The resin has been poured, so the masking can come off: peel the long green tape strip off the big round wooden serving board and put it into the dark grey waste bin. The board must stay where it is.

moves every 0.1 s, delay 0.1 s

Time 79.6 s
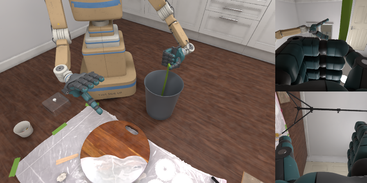C546 R452632369577502436502400499156t500404681i543593683m514593683r486593683l457593683e378617490 L546654467424501435565500424009t500565682i543530619m514530619r486530619l457530619e550600556

hold
hold
hold
hold
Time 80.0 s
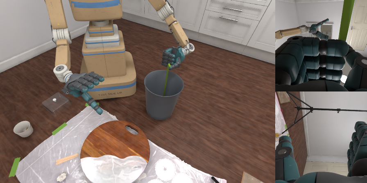C546 R452632369577502436502400499156t500404681i543593683m514593683r486593683l457593683e378617490 L546654467424501435565500424009t500565682i543530619m514530619r486530619l457530619e550600556

hold
hold
hold
hold
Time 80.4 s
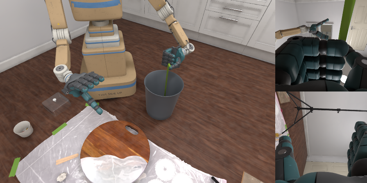C546 R452632369577502436502400499156t500404681i543593683m514593683r486593683l457593683e378617490 L546654467424501435565500424009t500565682i543530619m514530619r486530619l457530619e550600556

hold
hold
hold
hold
